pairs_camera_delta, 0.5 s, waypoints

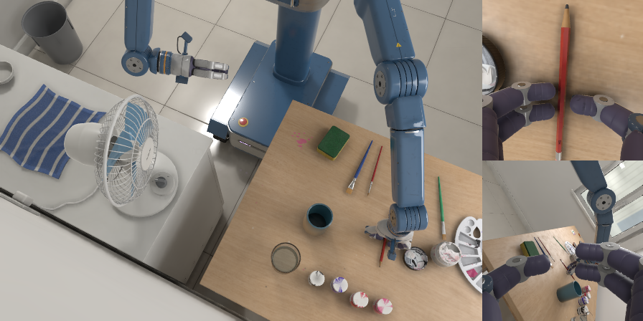R -34 -231 1060, 99 13 8, 5 23 -97, 24, tips 0 -21 129, 12 20 130, -12 20 131. L 417 231 1182, 8 41 91, -94 -26 20, 14, tips 0 16 128, 12 -15 130, -12 -15 130. Camera 1196, -3 -37 -93

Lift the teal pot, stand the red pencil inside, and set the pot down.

R: position x=+1 y=+2 z=+0 rotation rx=+0.1 ry=-0.1 rz=+0.0 grip=+1 thumb thumb_x=+0 thumb_y=+0 thumb_z=+0 index index_x=+0 index_y=+0 index_z=+0 middle middle_x=+0 middle_y=+0 middle_z=+0 | L: position x=+2 y=+1 z=+4 rotation rx=+0.2 ry=+0.1 rz=-0.1 grip=-4 thumb thumb_x=+0 thumb_y=+3 thumb_z=+1 index index_x=+0 index_y=+8 index_z=+1 middle middle_x=+0 middle_y=+7 middle_z=+1
